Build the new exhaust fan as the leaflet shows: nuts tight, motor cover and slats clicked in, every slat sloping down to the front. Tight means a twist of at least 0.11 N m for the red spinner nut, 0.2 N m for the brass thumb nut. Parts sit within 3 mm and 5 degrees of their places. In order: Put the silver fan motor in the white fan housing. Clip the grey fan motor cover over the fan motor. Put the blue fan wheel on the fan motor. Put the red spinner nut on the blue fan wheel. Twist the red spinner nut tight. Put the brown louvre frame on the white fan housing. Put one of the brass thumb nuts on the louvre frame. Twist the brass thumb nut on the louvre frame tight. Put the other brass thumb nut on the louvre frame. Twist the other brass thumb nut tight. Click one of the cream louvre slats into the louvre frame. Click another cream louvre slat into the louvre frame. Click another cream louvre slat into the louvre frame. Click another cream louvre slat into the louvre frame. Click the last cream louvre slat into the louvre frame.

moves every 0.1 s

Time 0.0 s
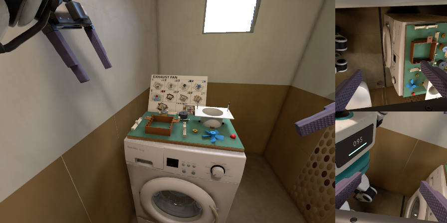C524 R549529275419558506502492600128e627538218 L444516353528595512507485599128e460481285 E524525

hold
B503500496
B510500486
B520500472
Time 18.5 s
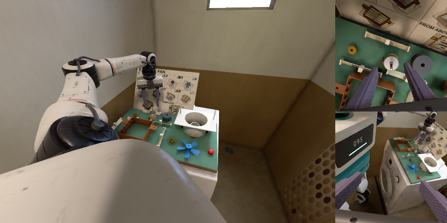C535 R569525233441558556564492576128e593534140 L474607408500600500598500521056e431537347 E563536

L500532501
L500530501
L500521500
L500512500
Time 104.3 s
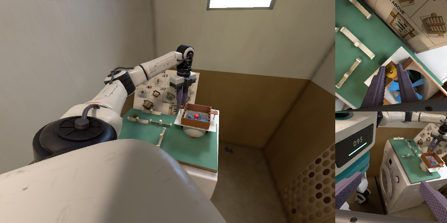C535 R569525233441558556564492576128e593534140 L516597397500600500580500559023e457547355 E563536

L501500500500558500500
L501500500500558500500
L501500500500558500500
L501500500500558500500
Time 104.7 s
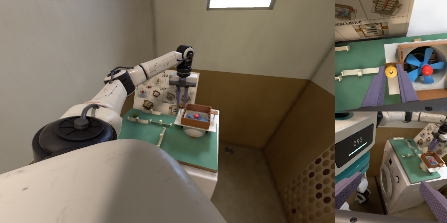C535 R569525233441558556564492576128e593534140 L516597397500600500594500466023e456547355 E563536

L501500500500554500500
L501500500500534500500
hold
hold
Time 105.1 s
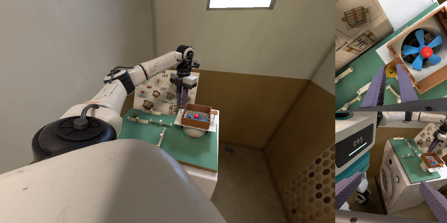C535 R569525233441558556564492576128e593534140 L516597397500600500573500431023e456547355 E563536

hold
L501500500500500500513
hold
hold
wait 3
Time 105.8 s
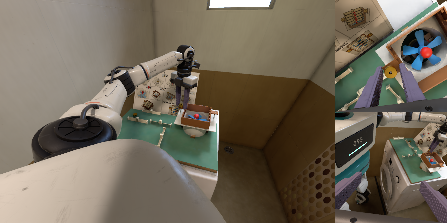C535 R569525233441558556564492576128e593534140 L516597397500600500573500431036e456547355 E563536

L500500500500487500500e498495500
L500500500500464500500
L499500500500449500500
L499500500500444500500
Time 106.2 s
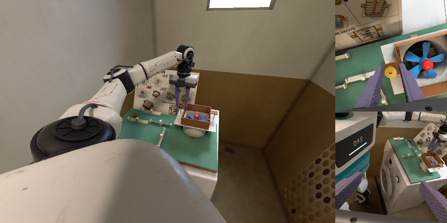C535 R569525233441558556564492576128e593534140 L516597397500600500595500470036e456546355 E563536

L500500500500443500500
L500500500500443499500
L500500500500443499500
L500499500499443500500
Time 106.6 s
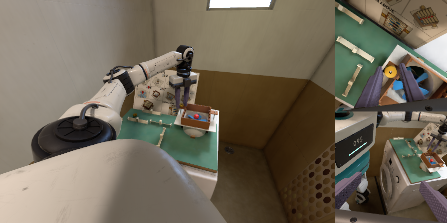C535 R569525233441558556564492576128e593534140 L516597397500600501585499553036e456546355 E563536

L500500500499443500500
L500500500500443500500
L500500500500444500500
L500499500500444500500
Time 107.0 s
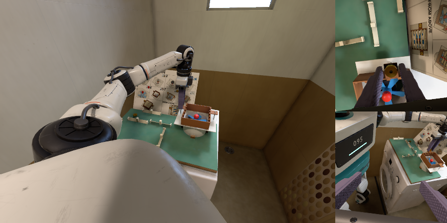C535 R569525233441558556564492576128e593534140 L516597397500600500516500599036e456547355 E563536

L500500500500443500500
L500500500500443500500
L500500500500443500500
L500500500500443500500
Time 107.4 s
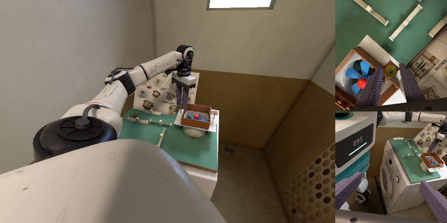C535 R569525233441558556564492576128e593534140 L516597397500600500436500576036e457548355 E563536

L500500499500443500500
L500500499500443500500
L500499500500443500500
L500499500500444500500
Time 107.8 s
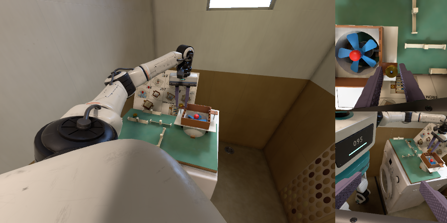C535 R569525233441558556564492576128e593534140 L516597397500600500400500501036e457548355 E563536

L500500500500444500500
L500500500500443500500
L500500500500456500464
L500500500500479500500
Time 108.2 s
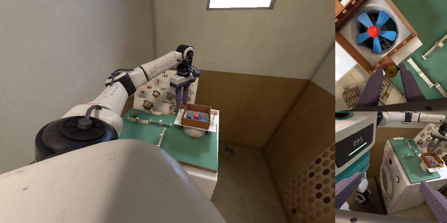C535 R569525233441558556564492576128e593534140 L516597397500600500428500431036e457549354 E563536

hold
hold
L500500500500500500500
hold
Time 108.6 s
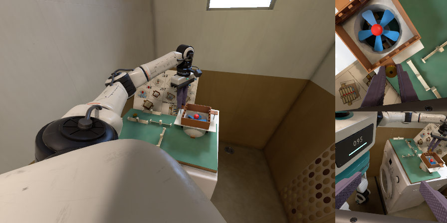C535 R569525233441558556564492576128e593534140 L516597397500600500431500427023e457549354 E563536

L500500500500513500500
L500500500500535500500
L500500500500551500500
L500500500500556500500
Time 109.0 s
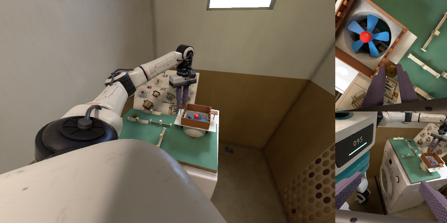C535 R569525233441558556564492576128e593534140 L516597397500600500407500464023e457549354 E563536

L500500501500557500500
L500500501500557500500
L501500501500557500500
L501500501501557500500
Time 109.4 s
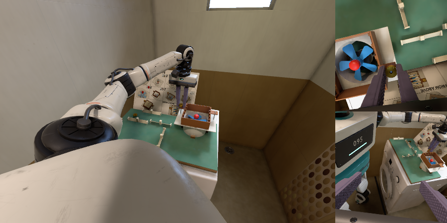C535 R569525233441558556564492576128e593534140 L516597397500600500412500547023e457548355 E563536

L501500500501557500500
L501500500500557500500
L501500500500557500500
L501500500500557500500
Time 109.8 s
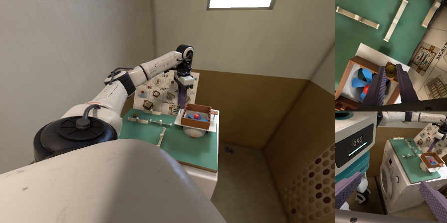C535 R569525233441558556564492576128e593534140 L516597397500600500478500598023e457548355 E563536

L501500500500557500500
L501500500500557500500
L501500500500557500500
L501500500500557500500
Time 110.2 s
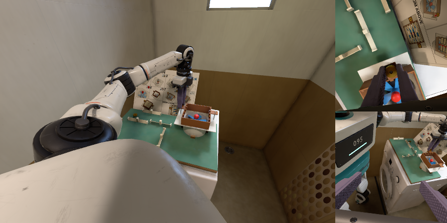C535 R569525233441558556564492576128e593534140 L516597397500600500559500580023e457547355 E563536

L501500499500557500500
L501500499500557500500
L501500499500557500500
L501501499500557500500
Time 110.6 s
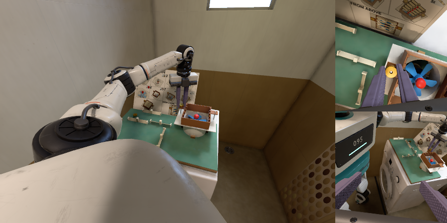C535 R569525233441558556564492576128e593534140 L516597397500600500600500508023e457547355 E563536

L501501499500557500500
L501500499500557500500
L501500499500544500500
L500500499500522500500
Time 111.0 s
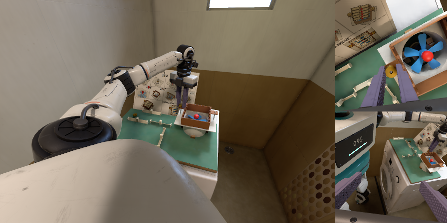C535 R569525233441558556564492576128e593534140 L516597397500600500580500440023e457547355 E563536

hold
hold
L500500499500500500513
hold
hold
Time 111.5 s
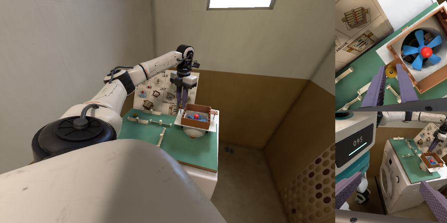C535 R569525233441558556564492576128e593534140 L516597397500600500573500431023e456547355 E563536

hold
hold
hold
L500500501500495500500
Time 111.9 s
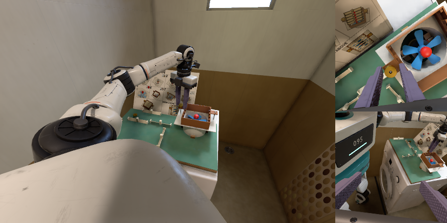C535 R569525233441558556564492576128e593534140 L516597397500600500573500432036e456547355 E563536

L500500501500476500500
L500500500500455500500
L500501500500445500500e498496500
L500500500500443499500
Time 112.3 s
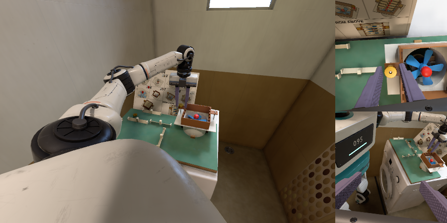C535 R569525233441558556564492576128e593534140 L516597397500600500600500491036e456546355 E563536

L500499500500443499500
L499500500499443500500
L500500500499443500500
L500500500500443500500
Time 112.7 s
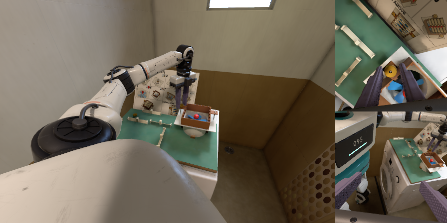C535 R569525233441558556564492576128e593534140 L516597397500600500572500570036e456546355 E563536

L500500500500444500500
L500500500500444500500
L500501500500443500500
L500501500500443500500
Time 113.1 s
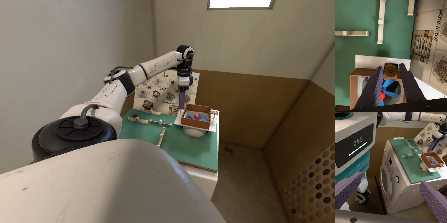C535 R569525233441558556564492576128e593534140 L516597397500600500494500600036e456547355 E563536

L500500500500443500500
L500499500500443500500
L500500500500443500500
L500500500500443500500
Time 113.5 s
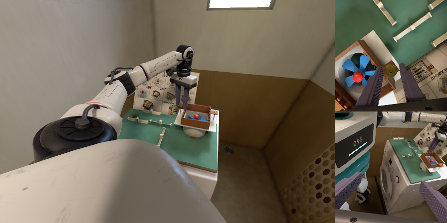C535 R569525233441558556564492576128e593534140 L516597397500600500421500561036e456547355 E563536

L500500500500443500500
L500500499500444500500
L500500499500444500500
L500500500500443500500
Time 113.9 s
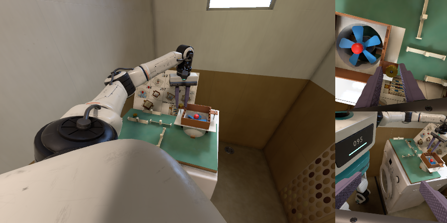C535 R569525233441558556564492576128e593534140 L516597397500600500402500480036e457548355 E563536

L501500500500443500500
L500500500500447500464
L500500501500467500500
L500500501500488500500
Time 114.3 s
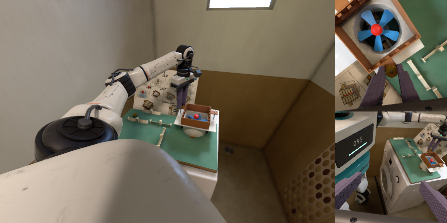C535 R569525233441558556564492576128e593534140 L516597397500600500431500427024e457549354 E563536

hold
L501500500500504500500
L501500500500524500500
L500500500500544500500
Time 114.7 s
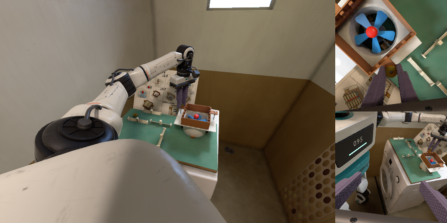C535 R569525233441558556564492576128e593534140 L516597397500600500416500445023e457549355 E563536

L500500500500554500500
L501500500500556500500
L501500500500555500500
L501500500500555500500
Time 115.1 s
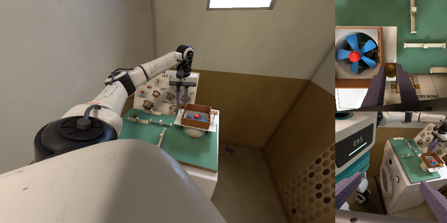C535 R569525233441558556564492576128e593534140 L516597397500600500403500524023e457548355 E563536

L501500500500556500500
L501500500500556500500
L501500500500555500500
L501500500500555500500
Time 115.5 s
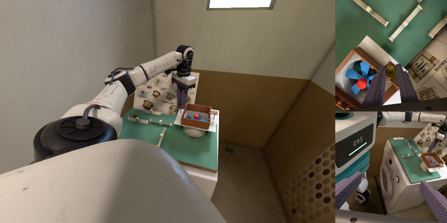C535 R569525233441558556564492576128e593534140 L516597397500600500453500588023e457548355 E563536

L501500500500555500500
L501500500500556500500
L501500500500556500500
L501500500500555499500
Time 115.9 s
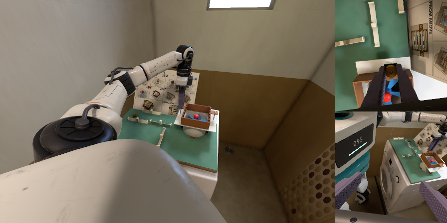C535 R569525233441558556564492576128e593534140 L516597397500600500534500594023e457547355 E563536

L501500500500555499500
L501500500500556500500
L501500500501556500500
L501500499500555500500
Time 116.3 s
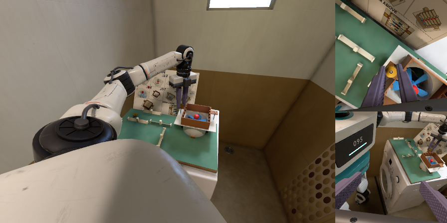C535 R569525233441558556564492576128e593534140 L516597397500600500593500538023e456547355 E563536

L501500499500555500500
L501500499500556500500
L501500499500556500500
L501500499500552500500
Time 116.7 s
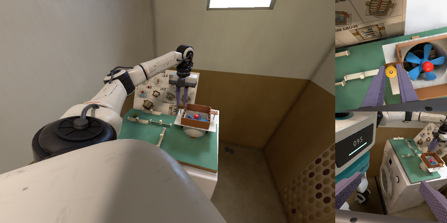C535 R569525233441558556564492576128e593534140 L516597397500600500590500457023e456547355 E563536

L501500500500532500500
L501500500500511500500
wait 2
L501500499500500500516
hold
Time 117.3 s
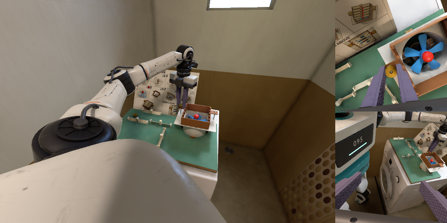C535 R569525233441558556564492576128e593534140 L516597397500600500581500441023e456547355 E563536

hold
hold
hold
hold
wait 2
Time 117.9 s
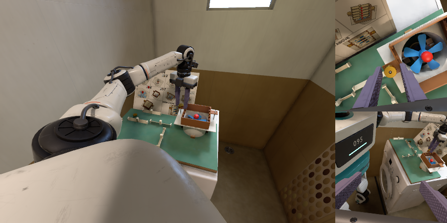C535 R569525233441558556564492576128e593534140 L516597397500600500581500441039e456547355 E563536

L499496500
L499491501
L498486501501499500500
L495485502503496499500
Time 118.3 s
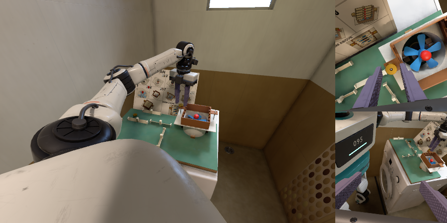C535 R569525233441558556564492576128e593534140 L516593397500600501581500442039e456546355 E563536

L485489507509488498500
L473496511513480497500
L462499514515472494500
L454499517516466491500
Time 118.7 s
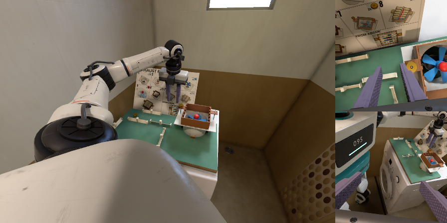C535 R569525233441558556564492576128e593534140 L503591402503597522596503474039e441542351 E563536

L449498517513463489500e445476475
L448499516509462487500e454478473
L448499515504462486500e461483473
L448500514499463486500
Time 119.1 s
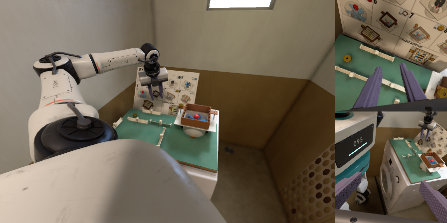C535 R569525233441558556564492576128e593534140 L480591409504593535594485529039e420532340 E563536

L448502512494463487500
L447506511489462489500
L448515509485462492500
L450526508482464495500
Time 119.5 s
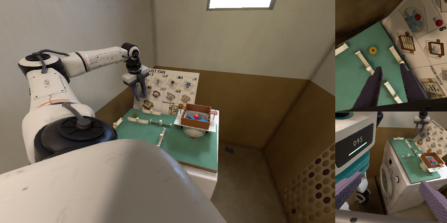C535 R569525233441558556564492576128e593534140 L457596413502598520560483578039e415530336 E563536

L459536506483470498500
L469542503485477500500
L481542501490486501500
L491536501495494501500
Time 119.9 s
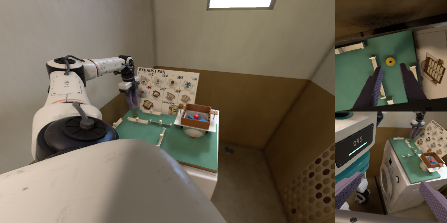C535 R569525233441558556564492576128e593534139 L445613414500600500533500594039e423534342 E563536

L497524501
L499512500
L500505500501500500500
hold
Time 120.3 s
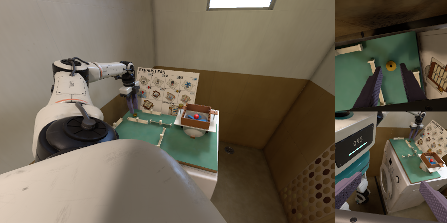C535 R569525233441558556564492576128e593534140 L445618415500600500533500594039e425536344 E563536

hold
hold
L500503500
L501508499
L501517499
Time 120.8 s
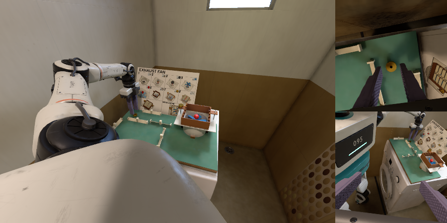C535 R569525233441558556564492576128e593534140 L445621415500600500533500594039e425536344 E563536

L501523500
L500519500
L500511500
L500505500
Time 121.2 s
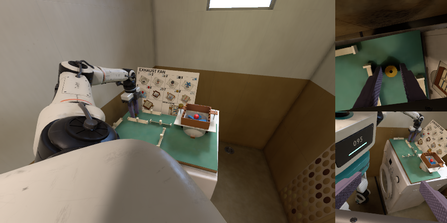C535 R569525233441558556564492576128e593534140 L445628414500600500533500594039e427537345 E563536

hold
hold
L500500500500500500461
hold
hold
